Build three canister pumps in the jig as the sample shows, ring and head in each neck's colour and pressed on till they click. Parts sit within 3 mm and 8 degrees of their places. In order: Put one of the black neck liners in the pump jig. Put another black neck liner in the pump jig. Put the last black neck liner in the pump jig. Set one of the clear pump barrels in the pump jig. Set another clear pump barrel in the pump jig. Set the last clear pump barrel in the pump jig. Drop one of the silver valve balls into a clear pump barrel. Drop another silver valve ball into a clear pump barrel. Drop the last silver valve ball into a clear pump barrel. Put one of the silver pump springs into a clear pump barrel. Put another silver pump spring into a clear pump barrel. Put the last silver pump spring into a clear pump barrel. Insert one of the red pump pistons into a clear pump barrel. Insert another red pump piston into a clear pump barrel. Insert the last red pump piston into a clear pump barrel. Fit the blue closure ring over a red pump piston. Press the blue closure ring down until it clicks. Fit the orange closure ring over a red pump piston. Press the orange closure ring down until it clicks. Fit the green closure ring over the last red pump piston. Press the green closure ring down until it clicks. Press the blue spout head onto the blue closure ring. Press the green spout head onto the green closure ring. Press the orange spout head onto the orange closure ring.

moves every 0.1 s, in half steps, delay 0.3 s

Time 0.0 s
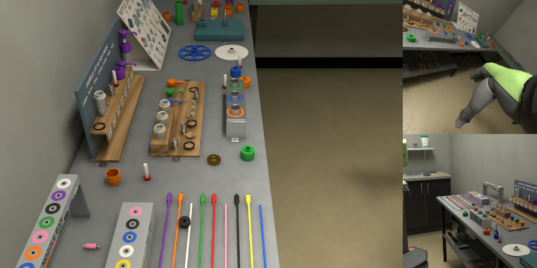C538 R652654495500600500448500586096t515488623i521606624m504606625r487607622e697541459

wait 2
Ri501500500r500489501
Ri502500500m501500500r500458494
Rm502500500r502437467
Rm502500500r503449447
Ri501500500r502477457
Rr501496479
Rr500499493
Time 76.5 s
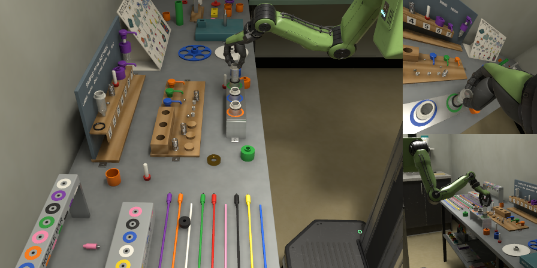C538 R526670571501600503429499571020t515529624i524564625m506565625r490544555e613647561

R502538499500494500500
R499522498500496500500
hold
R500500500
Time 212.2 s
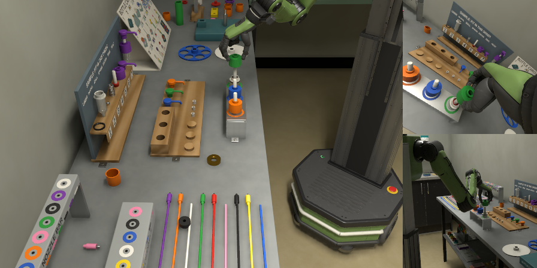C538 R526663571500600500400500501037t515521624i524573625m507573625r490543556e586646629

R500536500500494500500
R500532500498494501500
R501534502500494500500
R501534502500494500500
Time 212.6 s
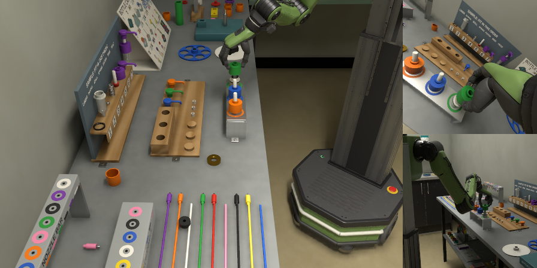C538 R526670571499600501400499494037t515521624i524573625m507573625r490543556e590647631

R500532500500494500500
R502522499
hold
R500500500
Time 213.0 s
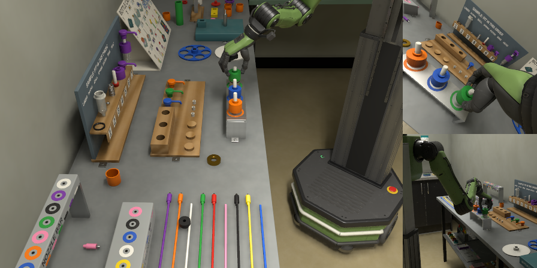C538 R526678571499600501401500489037t515521624i524573625m507573625r490543556e592648633

hold
hold
hold
Rt500509498i499495499m500495499
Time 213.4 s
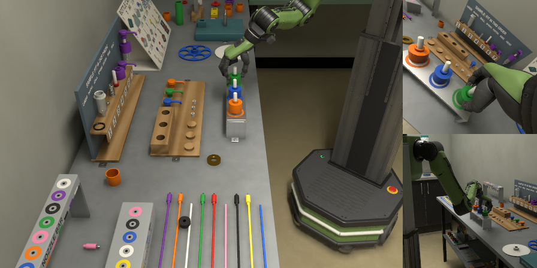C538 R526681571500600501401500488037t515521624i524573625m507573625r490543556e593648633

Rt499500500i500499500m500499500
R500498500t500499500i500502500m500502500
R500496500t500498500i500503500m500503500
R500488500500502500500t501497500i500504500m500504500
R502480499500504500500t500496500i500504500m500504500r500499502
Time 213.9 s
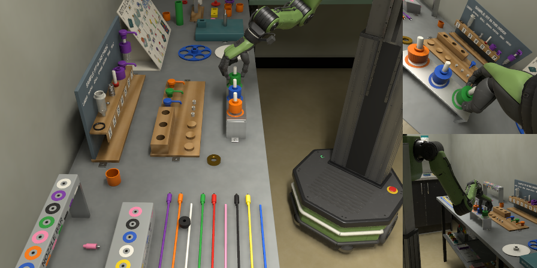C538 R526681571499600501401500488039t514519624i524573625m507573625r490543556e593648633

R502476499500506500500r500499505
R502480499497508499500r500499505
R500488500r500499506
Rr500499505
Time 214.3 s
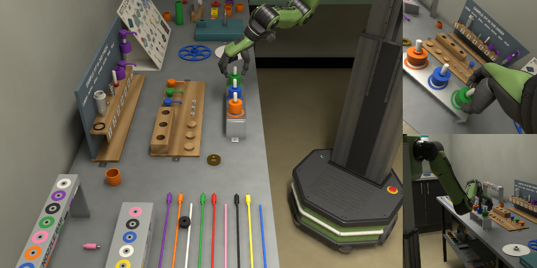C538 R526678571499600501401499490047t515516624i524578625m507578625r490542557e593648633

Rr500499504
Rt500505500i500496500m500496500r500499503
Rt500512500i500488500m500488500
Rt500512500i500488500m500488500
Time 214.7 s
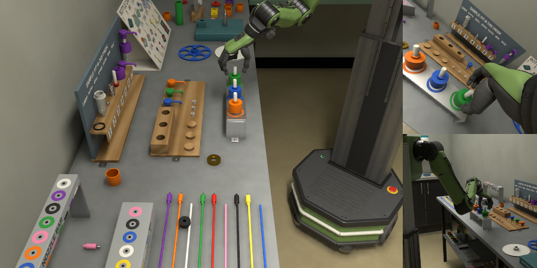C538 R526676571500600500400500493049t515515624i524578625m507579625r490541564e592648633

Rt501505499i499498500m499497499
Rt502521494i498491497m499491496r500501498
Rt500502500i500498500m500498500r500501500
Rt501516496i499489498m500490498r500500498
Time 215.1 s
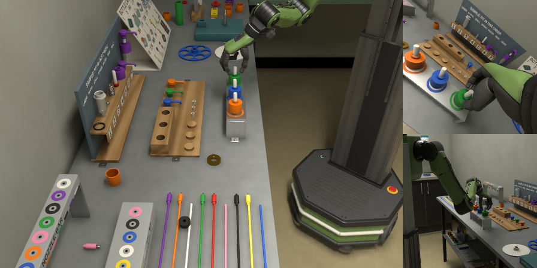C538 R526676571500600500400500493030t515524625i524569625m507569626r490540566e592648633

Rt499492503i501502502m500502502r500499501
R502502499
R500512500500498500500i501505501r500500501
R499522503500496500500
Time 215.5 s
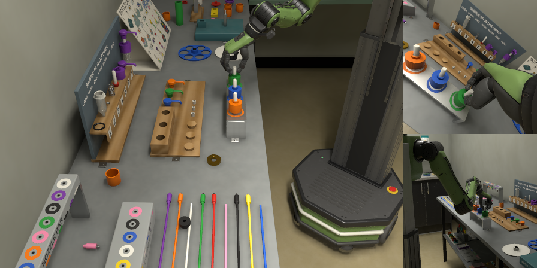C538 R526676571500600500400500493010t516537622i523561624m506562624r490541565e592648633

R499528507
R500528509
R499536512
R498544514503500497500
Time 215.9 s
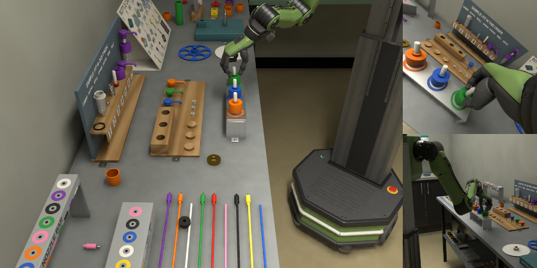C538 R526678571500600500400500491022t515528625i524566625m506566625r490540566e592648633

R495544513m501501501
Ri500501501
R495544513
Rm501502502
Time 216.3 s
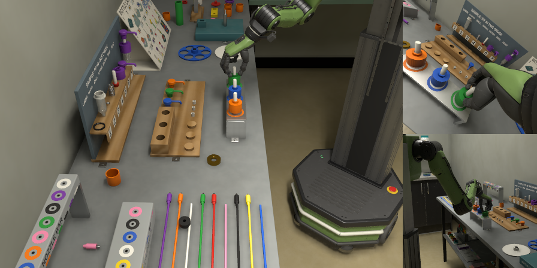C538 R526679571497600498401497490022t515528624i524565625m506565624r490540566e593648634

R497540512t501495500i500507502m500508502
R499524507t501492500i500510502m500511502
R501504502504504494500t501491500i500511501m500512502
R499480498504506494500t500491500i500511501m500511502
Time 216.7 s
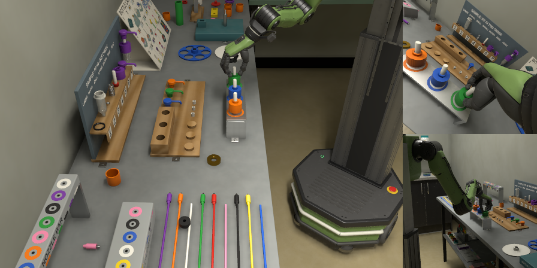C538 R526679571497600498401497490022t515527624i524565625m507565624r490540566e593648634

R498458496503508497500t500498500i500509500m500508501
R501446497500510500500t500501500i500499500m500500499
R504452498500508500500t500503500m500496499
R502472499500506500500i500495500m500495500
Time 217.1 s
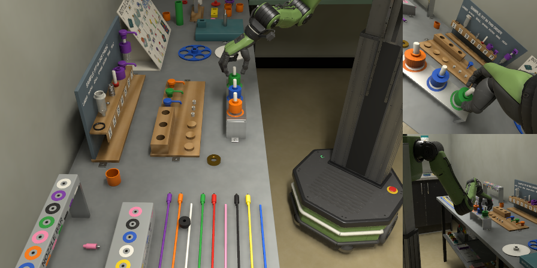C538 R526678571499600500400499492041t516519624i524575626m506575626r490540566e592648633

R498488501
Rm500498500
R500500500
hold
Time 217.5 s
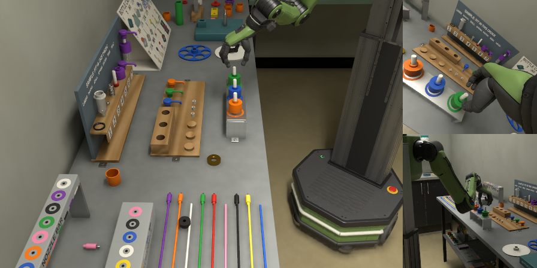C538 R526668571500600500400500498037t516521624i524573626m506574626r490540566e589647631

hold
hold
hold
hold
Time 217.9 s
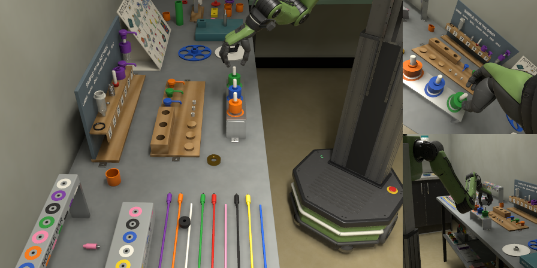C538 R526668571500600500400500498036t515521624i524572626m506572626r490540566e588647631

R502500499
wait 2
R500486500500502500500t500498501i500502500m500502500
R500474500502504499500
R500478500t500498500
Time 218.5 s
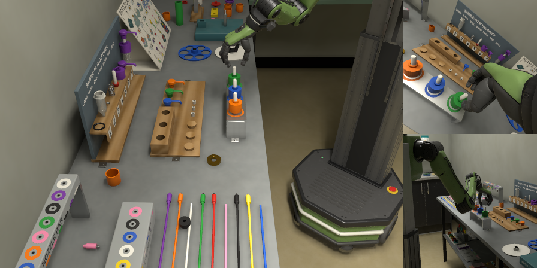C538 R526668571500600500400500498036t515521624i524572626m506572626r490540566e589647631

R500492500500502500500
hold
hold
hold
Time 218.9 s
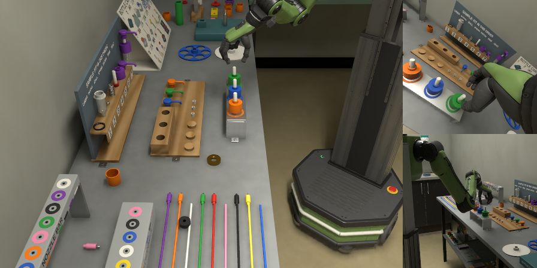C538 R526665571500600500400500500039t515520625i524574626m506574626r490540566e587646629

B505500506
B514500517
B525501532
R496502491 B535502546
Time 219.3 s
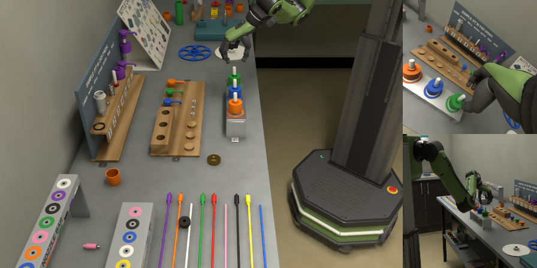C538 R526665571500600500400500500040t515519624i524574626m506574626r490540566e587646630

B544502558
B551503565
B557504573
R501500497 B562505579
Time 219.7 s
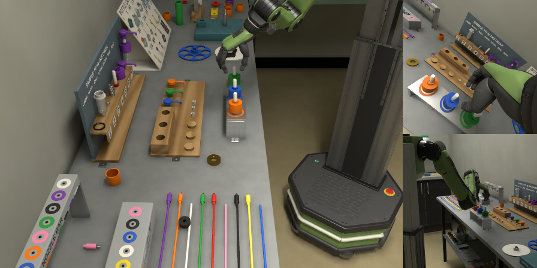C538 R523664549500600499400500491040t515519624i524574626m506574626r490540566e579646616

B565505582
B565506582
R504500498500498500500 B565506581
B563505576
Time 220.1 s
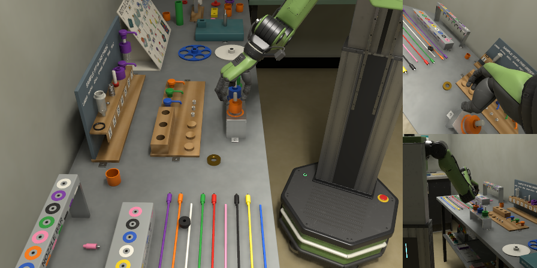C538 R522665501500600500405500470040t515519624i524574626m506574626r490540566e564646580

R503498501500500500500 B558505569
B551504563
B544503554
B536502541
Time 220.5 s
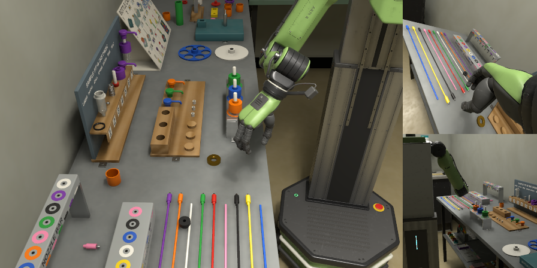C538 R532665448500600500414500449040t515519624i524574626m506574626r490540566e555646534

R501498506 B526502531
B516501518
B507501505
R499498507 B507501492
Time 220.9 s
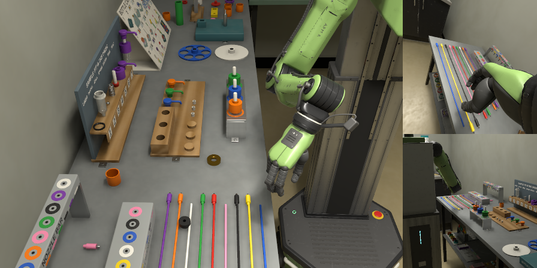C538 R545665417500600500422500438040t515519624i524574626m506574626r490540566e556646501

B515501480
R499500498500500500500 B528500465
R499504492 B538499449
B547498436
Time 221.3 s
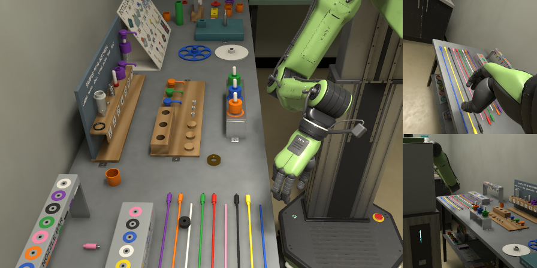C538 R547665411500600500423500436040t515519624i524574626m506574626r490540566e556646495

B553497427
R497500503 B558496420
R498500501500502500500 B561496416
B562495415
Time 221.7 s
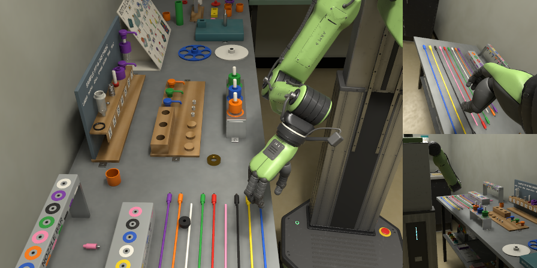C538 R533665408500600500416500445040t515519624i524574626m506574626r490540566e552646491

B562495416
B558495421
B553496430
B547496438
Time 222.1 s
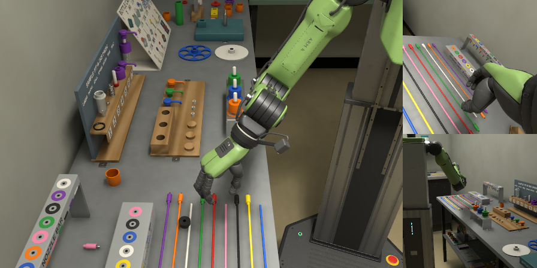C538 R506665411500600500406500466040t515519624i524574626m506574626r490540566e543646487

B539497450
B529498463
R503498501 B517498479
R503496501500498500500 B507499491
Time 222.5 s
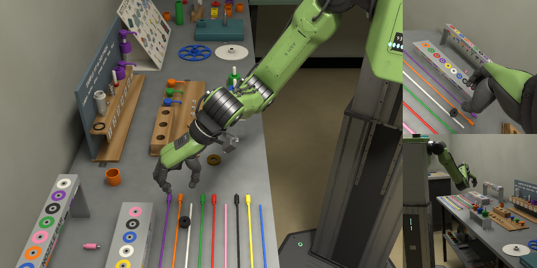C538 R481665419500600500401500488040t515519624i524574626m506574626r490540566e534646485

R504496500 B499499492
B494499481
R502500504 B490499464
B488499449
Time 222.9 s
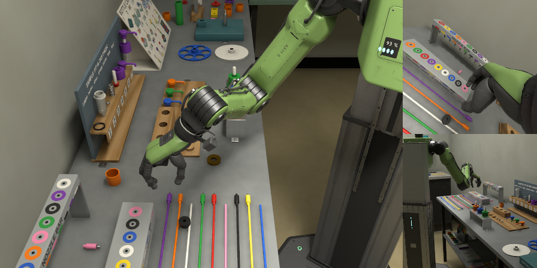C538 R474665422500600500400500493040t515519624i524574626m506574626r490540566e531646485

B485500437
B483500429
R501498502 B481500423
B480500419
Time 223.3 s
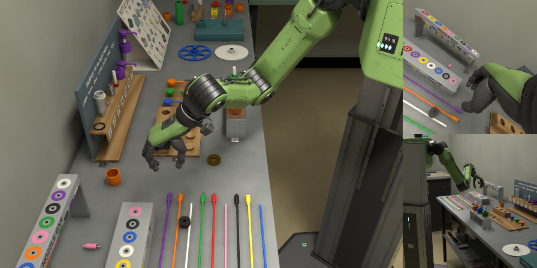C538 R474665440500600501400500503040t515519624i524574626m506574626r490540566e535646494

R501500502500502500500 B480500417
B481500419
B482500425
B484500433
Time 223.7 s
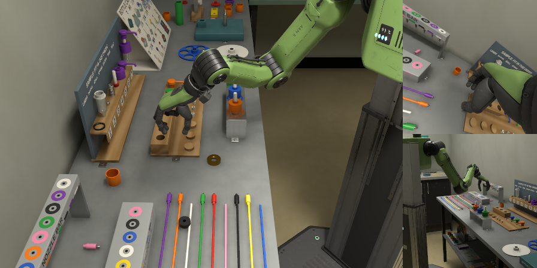C538 R477665471500600501402500521040t515519624i524574626m506574626r490540566e549646515

B487500444
R498498496 B490500457
R497500497500498500500 B494500474
R497500497
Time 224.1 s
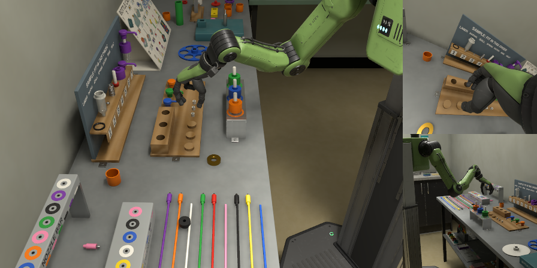C538 R489665508500600500410500543040t515519624i524574626m506574626r490540566e566646533

R498500496
hold
hold
hold
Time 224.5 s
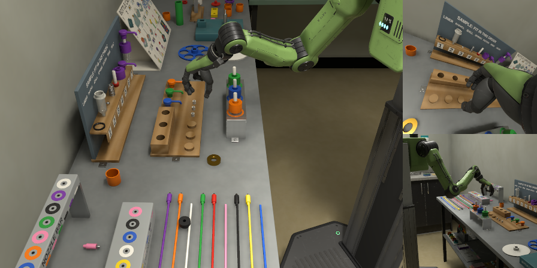C538 R493665518500600500413500548040t515519624i524574626m506574626r490540566e575646539

hold
hold
R497502503500502500500
R486514522500510500500
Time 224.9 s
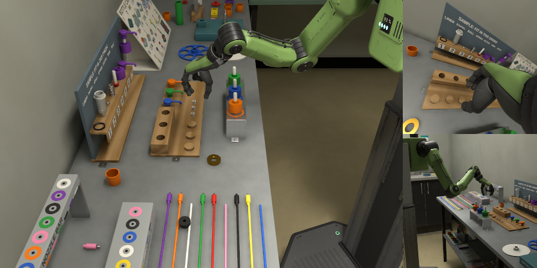C538 R493665517500600500412500548040t515519624i524574626m506574626r490540566e574646539

R472530545500520500500
R458544567500528500500
R449552582500530500500
R443554589501530502500
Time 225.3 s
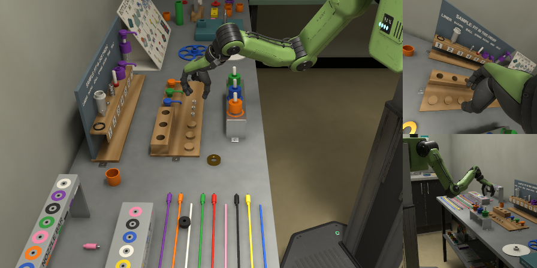C538 R491666520500600500415500552040t515519624i524574626m506574626r490540566e574646540

R444556591501528502500
R444556591501522502500
R446554590501518502500
R447554592501514502500
